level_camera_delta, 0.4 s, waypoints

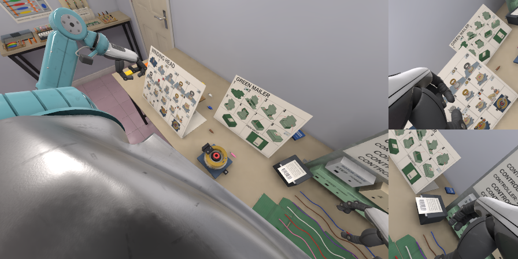R 456 478 -31, 0 100 0, 48 0 88, 57, tips 15 10 124, 24 82 125, 7 83 125. L -240 343 461, 0 100 0, -86 0 -51, 7, tips 18 -31 106, 18 -63 108, 6 -44 74. Base. Head 39 58. Camera 730, 0 85 53, 100 0 0

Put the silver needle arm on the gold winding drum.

R499499500500500500501t500499500i500500500m500500500 L499500501500500500501t500500500i500500500m500500500 B492531479
